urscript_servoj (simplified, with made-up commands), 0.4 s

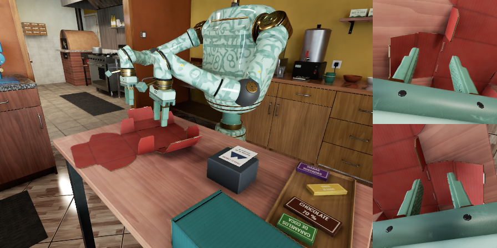R joints 65 26 -64 81 99 -110 -98, 533 -137 142, 5 9 -99, 4 -100 -9, 40. L joints 47 21 -35 91 97 -139 93, 507 170 147, 5 -9 -99, 4 -99 9, 51. Torso joints 386. Base. Camera 788 832 414, -47 -80 -37, -86 50 2
right: servoj([1.1341, 0.4476, -1.1243, 1.4219, 1.7220, -1.9276, -1.7144])
right: rq_move(162)
left: servoj([0.8136, 0.3599, -0.6176, 1.5873, 1.6888, -2.4267, 1.6311])
left: rq_move(138)
set_torso([0.386])
set_base([0.000, 0.000, 0.0000])

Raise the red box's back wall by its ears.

right: servoj([1.1021, 0.3148, -1.1765, 1.2897, 1.5107, -1.8327, -1.7432])
left: servoj([0.8645, 0.1743, -0.6928, 1.2942, 1.2481, -2.1393, 1.3771])
left: rq_move(173)
set_base([0.000, 0.000, 0.0005])
